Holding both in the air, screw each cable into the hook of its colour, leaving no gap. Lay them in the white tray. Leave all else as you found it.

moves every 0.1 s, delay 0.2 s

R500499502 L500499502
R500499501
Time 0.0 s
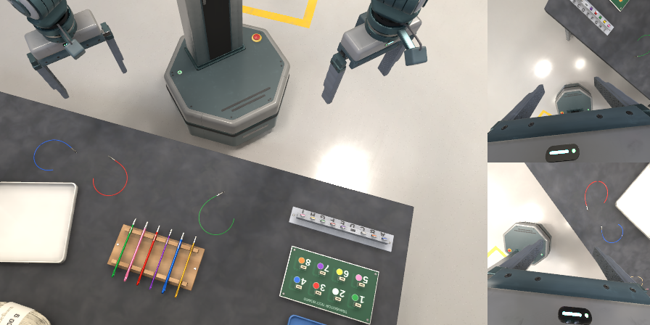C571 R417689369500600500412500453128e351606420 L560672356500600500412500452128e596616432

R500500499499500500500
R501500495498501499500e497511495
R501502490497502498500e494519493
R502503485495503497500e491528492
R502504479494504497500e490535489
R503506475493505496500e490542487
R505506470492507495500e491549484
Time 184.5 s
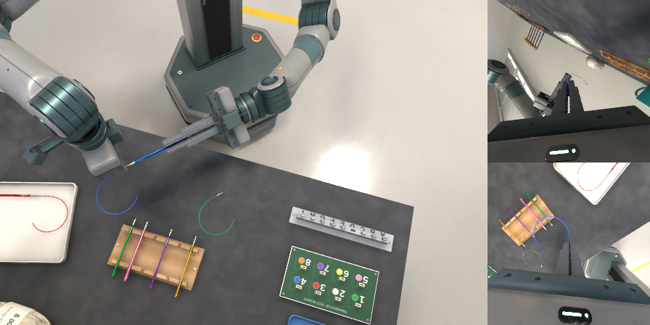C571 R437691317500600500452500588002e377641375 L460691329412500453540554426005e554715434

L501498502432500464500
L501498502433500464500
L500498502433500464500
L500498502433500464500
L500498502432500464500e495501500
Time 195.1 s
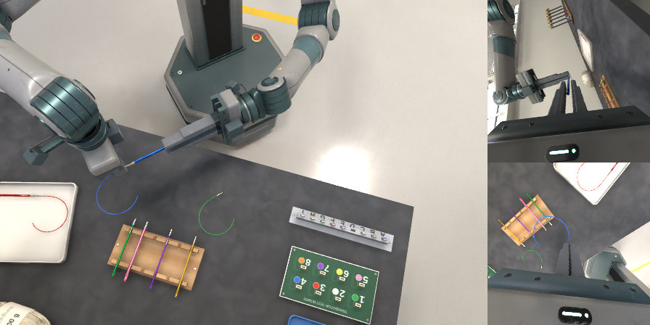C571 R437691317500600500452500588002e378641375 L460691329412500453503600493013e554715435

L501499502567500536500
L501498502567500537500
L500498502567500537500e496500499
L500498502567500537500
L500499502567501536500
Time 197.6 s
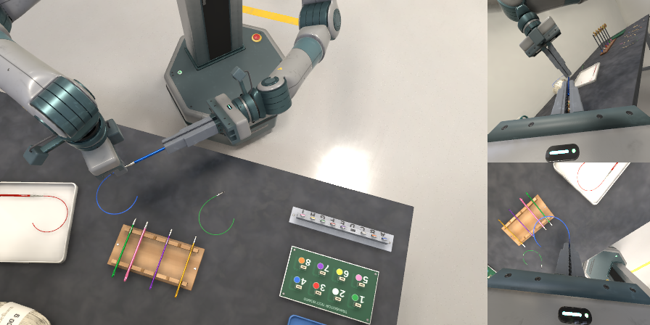C571 R437691317500600500453500588002e378641375 L460691329412500453461556573005e555715434

L501498501432500464500
L501498501432500464500
L501498501432500464500
L501498501432499464500
L501498501432499464500
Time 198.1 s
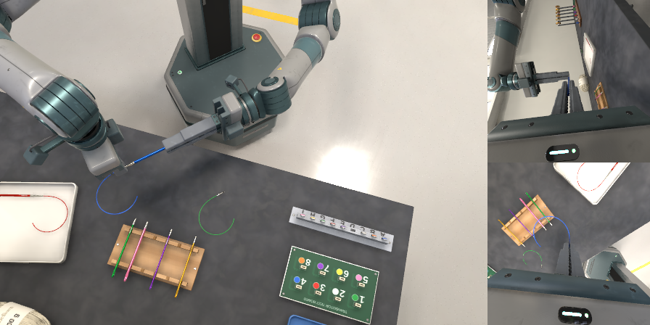C571 R437691317500600500453500588002e377641375 L460691329412500453504600494005e555715434

L501498501432499464500e495501500
L501498501432500464500
L500498502432500464500
L500498502432500464500
L500498502432500464500
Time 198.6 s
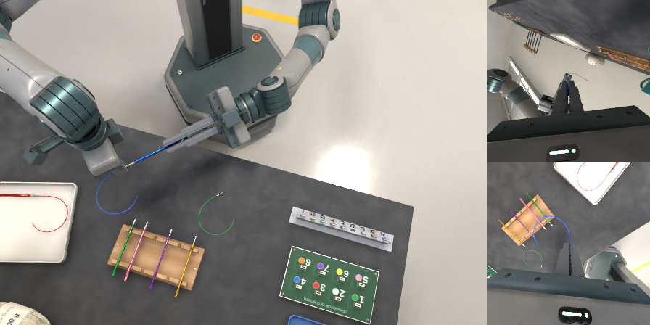C571 R437691317500600500453500588002e377641375 L460691329412500453543544421005e554715434

L500498502432500464500
L501498502433500464500
L501498502433500464500e495501500
L501498502433500464500
L500498501432500464500
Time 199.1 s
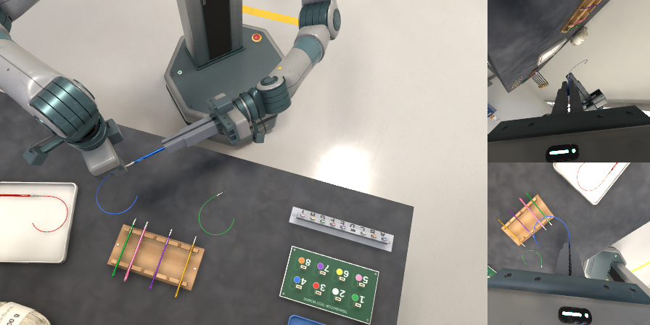C571 R437691317500600500452500588002e377641375 L460691329412500452539444427005e555715434

L500498501432500464500
L500498502432500464500
L500498502436500466500
L501498502453500475500
L501499502472500485500
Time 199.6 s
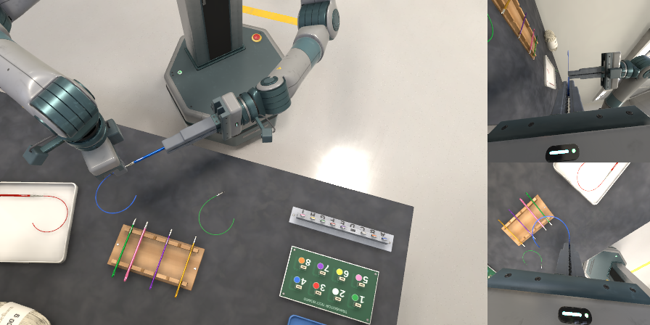C571 R437691317500600500452500588002e377641375 L460691329412500452497400505005e554715435

hold
hold
hold
hold
R501498502499500501512
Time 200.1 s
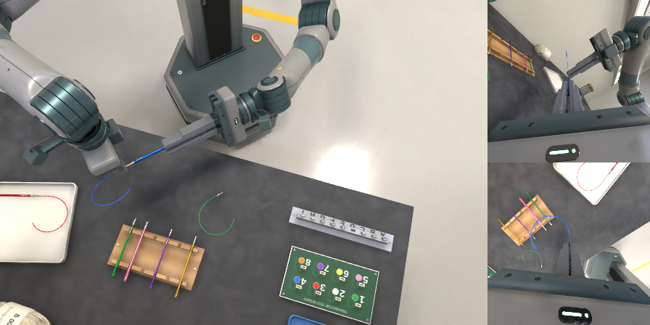C571 R437691317500600500452500588002e377641375 L460691329412500452480409537005e554715435

R503498502499500502500
R507498504496500507500 L500498501502500501500
R511498507494500511500 L500498501505500503500
R514498509491500516500 L500498501513500507500
R516498510490500518500 L501498502522500512500
R514498509491500516500 L501498502527500515500e496500500
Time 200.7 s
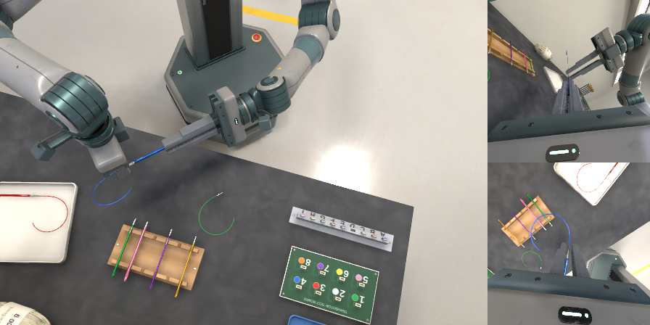C571 R439691317494600497452500588014e379640374 L460691329412500452481408535005e554715434

R512498507493500513500 L501498502528500515500
R507498505495500508500 L500499502520500511500
L499499502512500507500
hold
R501499502500500501486
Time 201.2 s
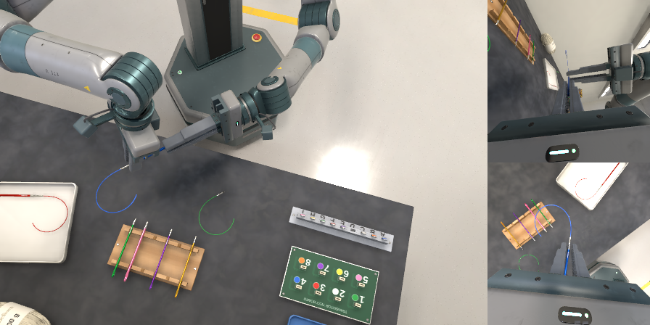C571 R444691320475596486452500588014e387638370 L460691329412500452497400505005e554715435

L501498501500500500500
hold
hold
L500498502500500500523
hold
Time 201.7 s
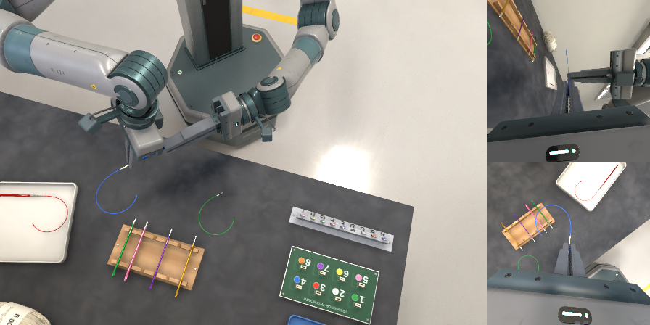C571 R444691320473595485452500588005e387638369 L460691329412500452500400500005e554715435

hold
hold
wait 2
R498499500 L505499504
R494499498 L511499507
R487499495 L521499513
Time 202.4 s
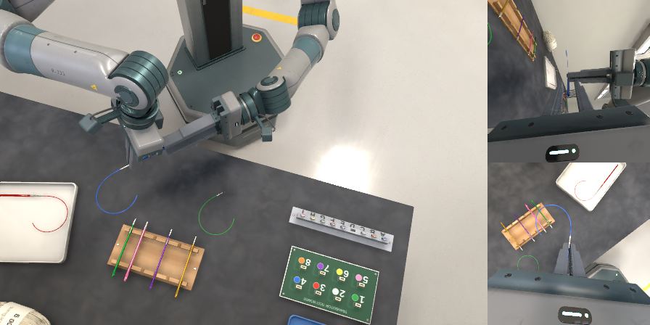C571 R444691320473595485452500588005e387638369 L460691329412500453500400500028e554715435

R479500492500501500500 L530499517
R468503490500503500500 L535499520
R457506489499506500500e478504513 L535499520
R445511488499509500500 L528499517
R436515489499511499500 L519498513
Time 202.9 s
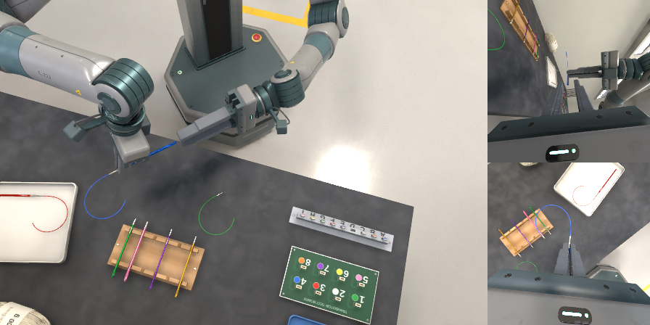C571 R436692317473595486454499589005e384639371 L469691334412500452500400500028e562718438

R430518490499513499500 L511498508
R427520490499515500500
R426520491499515500500
R425520491499516500500
R425520491499515500500
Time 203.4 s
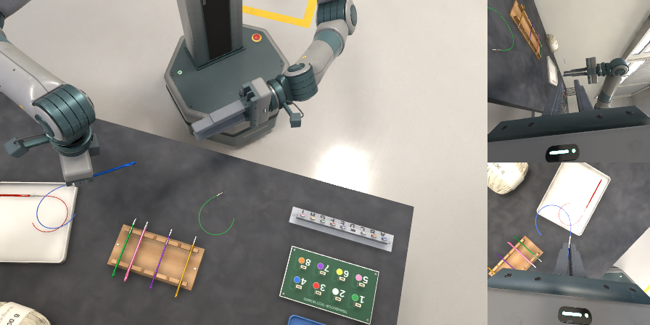C571 R411699312472595490469501595005e372643379 L475691337412500452500400500028e568721442

R425520491498515501500e482506517
R427521491498515501500
R431521492498514501500
R442521494499512501500
R454522495499509501500
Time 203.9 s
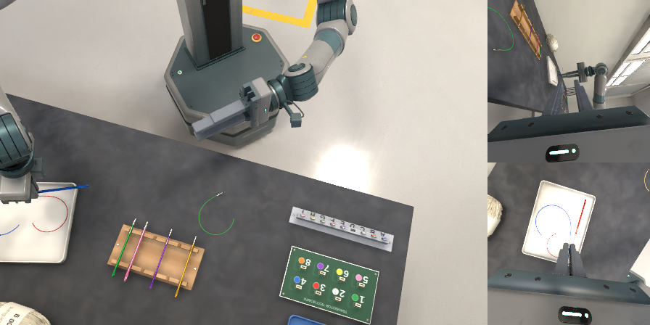C571 R381708308470595495490502599005e363647387 L475691337412500452500400500028e568721442

R470519497499506501500
R483516499
R492510500
R497506501
hold
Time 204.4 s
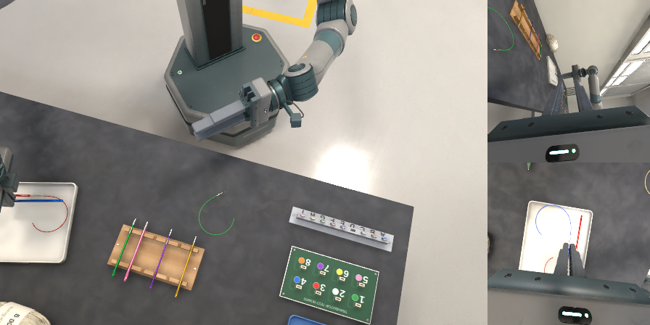C571 R366716306469595498500502600005e361649389 L475691337412500452500400500028e568721442

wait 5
R501498501
hold
hold
R501500501
R501503501
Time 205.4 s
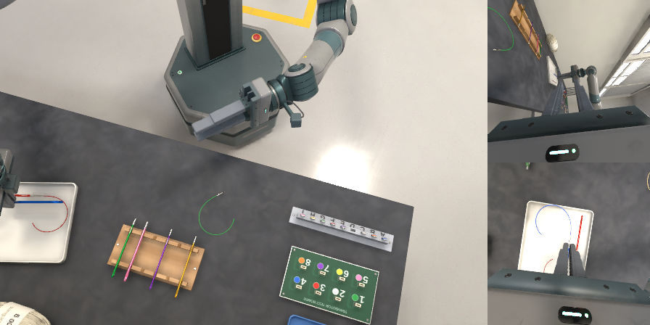C571 R366718306469595498500502600005e361649389 L475691337412500452500400500028e568721442

R500507501
R500511501
R500513501500501500500
R500513501
R500511501
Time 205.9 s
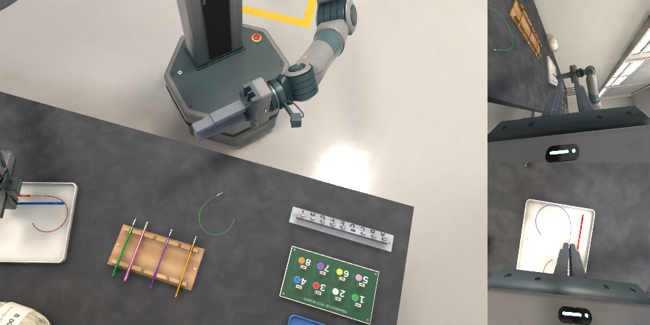C571 R366720306469595498500502600005e361650389 L475691337412500452500400500028e568721442

R500507501499500500510
R500504502499500500509
hold
hold
hold
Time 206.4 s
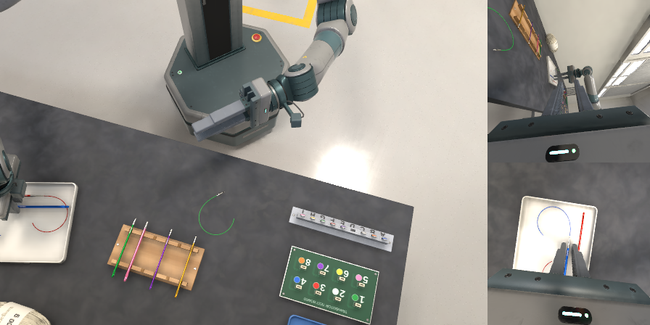C571 R366724305469595498501503600014e361651388 L475691337412500452500400500028e568721442

hold
hold
hold
hold
R501494501 L502498502505500503500
R503490501500499500500 L504498502512500507497
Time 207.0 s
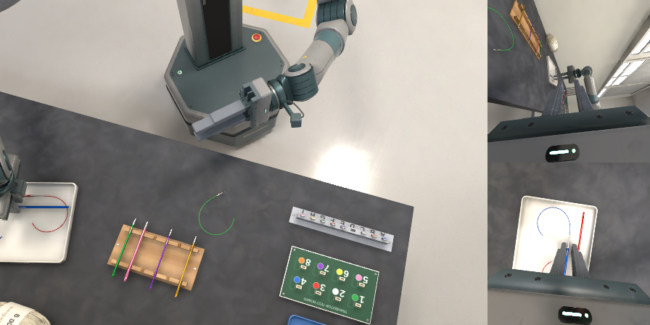C571 R366725305469595498501503600014e361651389 L475691337412500452500400500028e568721442

R509484499500497500500 L509499502524500513500
R517480497500493500503 L513499503535500519500e504501502
R530479493500485499500 L517499503546500525500
R543480488500477498500 L520499503555500530500
R557484484500469498500e514493487 L522499503560500533500e507500502
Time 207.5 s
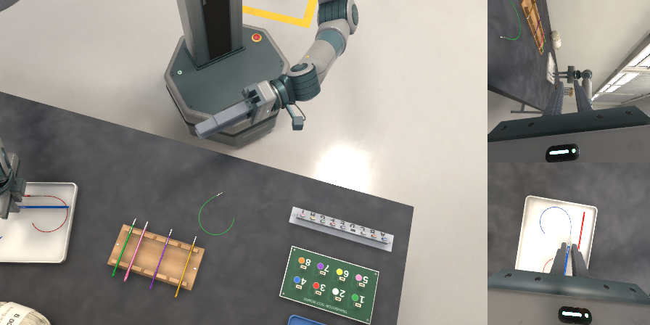C571 R368721305469595497498503600015e361650388 L477691337412500452511403479025e570721442

R568489480499464499500 L523498503563500534500e513498503
R575492478498460500500 L523499503564500535497e515497503
R577493477497458501500 L523499503565500535500e517496503
R578493477497457502503 L522499503565500535500e517495503
R578494477496457504500 L522498503565500535500
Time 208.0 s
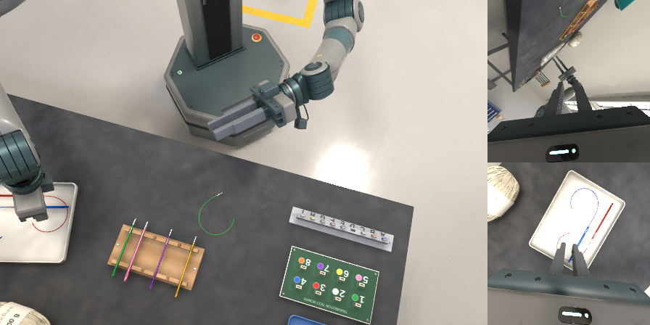C571 R389716298475596485459504591017e366648384 L486691338412500452543459420022e575721444

R577494477495458505500 L522498503564500535500
R575496478495460506500 L523499503564500535500
R566500481495466506500 L523499503564500535497
R554504484495472506500 L523499503565500535500
R538508489496480504500 L523498503565500535500
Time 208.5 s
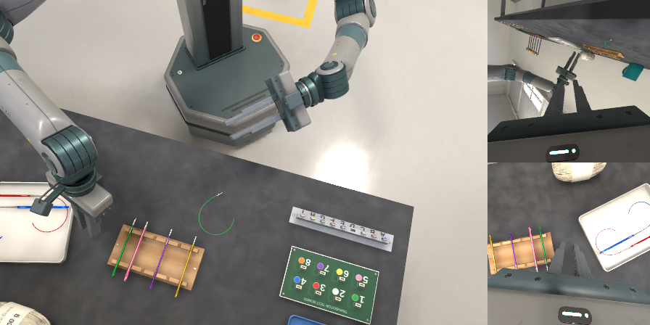C571 R420714288483593468416503554020e376647376 L494691339412500452540555426022e582719446

R524510494497487503500 L522498503565500535500
R512509498e508501495 L522499504564500535500e515492501
R506506500 L521499503561500534500e520489504
L519499503554500530500e519489503
L516499503545500524500e518488502
